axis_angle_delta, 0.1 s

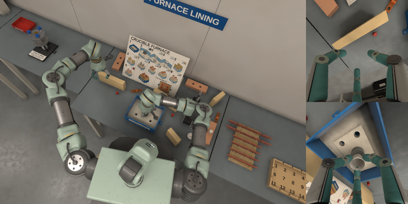R 450 38 864, 11 7 -99, -27 96 4, 31, tips 0 -21 147, 21 12 147, -21 12 146. L 604 357 941, 0 0 -100, -25 -97 0, 60, tips 0 38 146, 33 -19 146, -33 -19 146. Base. Camera -28 -37 1953, 45 3 -89, 19 -98 6

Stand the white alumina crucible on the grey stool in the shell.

right position: -0.4 -0.2 -0.2; rotation: -0.90 0.43 -0.02 0.3; gripper: 1.6; thumb: 0.0 0.6 -0.2; index: -0.8 -0.5 -0.3; middle: 0.8 -0.5 -0.3
left position: 0.0 0.0 0.0; rotation: 0.99 0.00 0.16 0.1; gripper: 6.0; thumb: 0.0 -0.1 0.0; index: 0.0 0.0 0.0; middle: 0.0 0.0 0.0
